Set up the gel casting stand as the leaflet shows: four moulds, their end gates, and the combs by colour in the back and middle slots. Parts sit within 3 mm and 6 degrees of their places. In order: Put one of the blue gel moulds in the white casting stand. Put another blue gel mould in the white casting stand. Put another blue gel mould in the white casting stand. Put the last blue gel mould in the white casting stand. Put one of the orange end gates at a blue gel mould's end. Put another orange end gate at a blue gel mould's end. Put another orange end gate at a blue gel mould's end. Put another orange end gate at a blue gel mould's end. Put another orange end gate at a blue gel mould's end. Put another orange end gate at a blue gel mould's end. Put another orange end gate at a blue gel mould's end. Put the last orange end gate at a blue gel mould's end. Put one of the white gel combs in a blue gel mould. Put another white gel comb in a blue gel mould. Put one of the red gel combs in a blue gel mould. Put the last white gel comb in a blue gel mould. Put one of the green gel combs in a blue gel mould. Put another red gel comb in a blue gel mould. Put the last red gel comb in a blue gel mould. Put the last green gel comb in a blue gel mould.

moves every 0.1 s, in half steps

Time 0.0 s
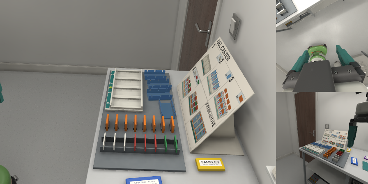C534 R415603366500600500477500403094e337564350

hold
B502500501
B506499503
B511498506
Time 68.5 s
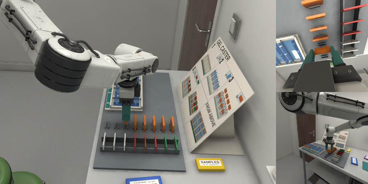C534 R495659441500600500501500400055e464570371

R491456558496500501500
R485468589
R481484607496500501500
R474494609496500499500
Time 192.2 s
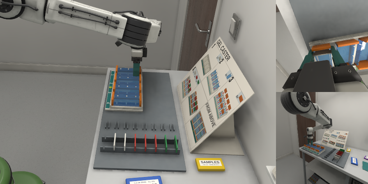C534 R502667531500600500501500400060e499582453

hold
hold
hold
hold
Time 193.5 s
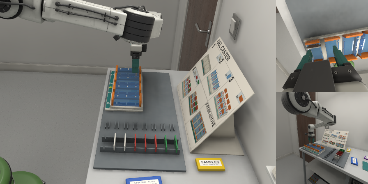C534 R501655520501600500501500400072e501575443

R486498395
R484500395e483498399
R484500395
R484500395
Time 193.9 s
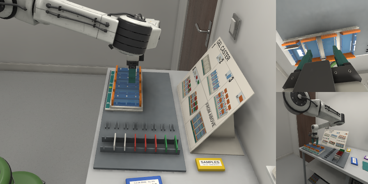C534 R498656498501600500502500400072e498573421

R485498397
R483500397
R483500397
R484500395
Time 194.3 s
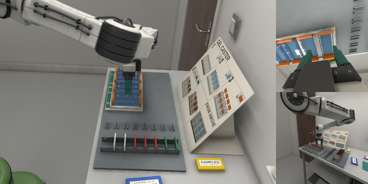C534 R495655476501600500502500400072e490570401

R484498395e441482408
R484500395e434484411
R485500397
R485500397
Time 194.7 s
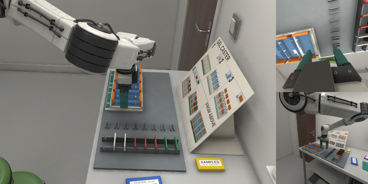C534 R492656455500600500502500400072e477566382

R486498395
R484500395
R483500397
R483500397e412476442
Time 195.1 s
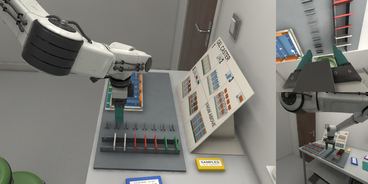C534 R489655433500600500502500400072e461559368

R483504397
R486514401
R490528427
R492536457
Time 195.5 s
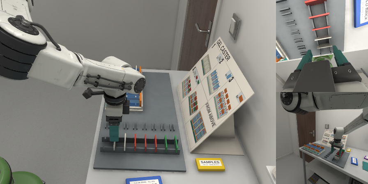C534 R487658416500600500501500400072e445556359

R496526483
R500510494
hold
hold
hold
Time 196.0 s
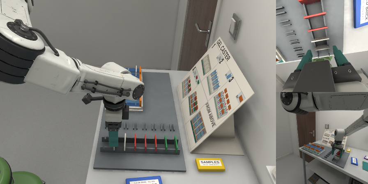C534 R487662414500600500501500400072e444558359

hold
R500518500
R502538500
R502540500
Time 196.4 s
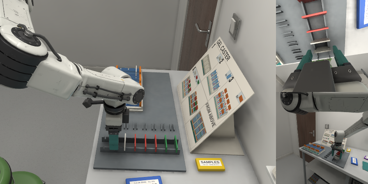C534 R487667414500600500502500400072e445561359

R500530500
hold
R500506502
hold
R500500500500500500477
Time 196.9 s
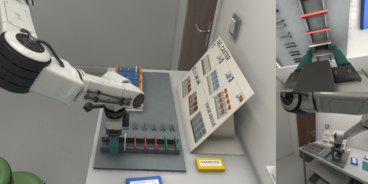C534 R487670414500600500501500400072e446564360

hold
hold
hold
hold
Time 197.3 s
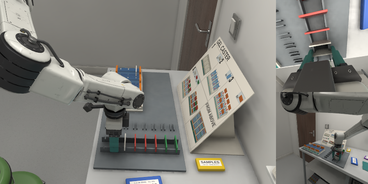C534 R487670414500600500501500400060e446564360

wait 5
R500494500
R500490500
R500488500
R500486500
hold
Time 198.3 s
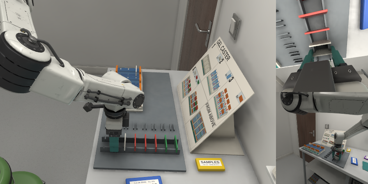C534 R487670414500600500501500400059e446564360

hold
hold
hold
hold
hold
R500488500
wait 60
R500488500
hold
hold
